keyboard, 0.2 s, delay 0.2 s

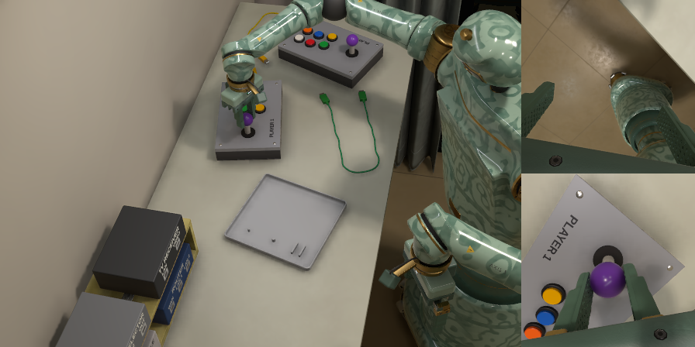R -145 1322 1355, 0 100 0, -65 0 -76, 34. L 206 1158 690, 0 100 0, -26 0 97, 110. Base. Camera 1426, -6 75 66, 100 8 0

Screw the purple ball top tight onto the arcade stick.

R> e24 x10
